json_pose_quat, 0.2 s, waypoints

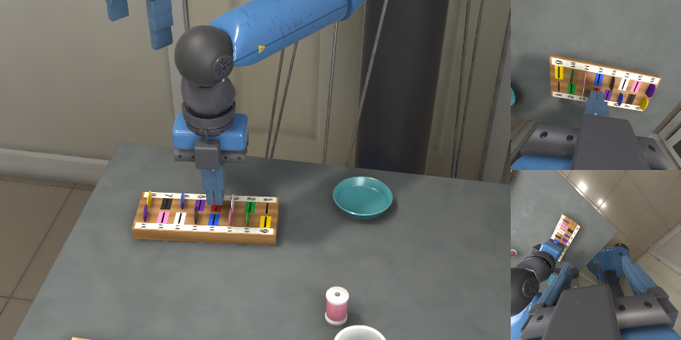R 528 74 255, 0 0 -100, 0 -100 0, 94. L 525 219 46, -1 0 -100, 71 -71 -1, 0. Camera 1036 937 800, -49 -60 -63, -76 65 -2
{"right": {"position": [0.528, 0.074, 0.255], "rotation": [0.000, -1.000, 0.000, -0.001], "gripper": 0.094}, "left": {"position": [0.525, 0.219, 0.046], "rotation": [0.002, -0.924, -0.383, 0.003], "gripper": 0.000}}

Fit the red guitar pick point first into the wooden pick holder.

{"left": {"position": [0.525, 0.219, 0.042], "rotation": [0.001, -0.924, -0.383, 0.001]}}
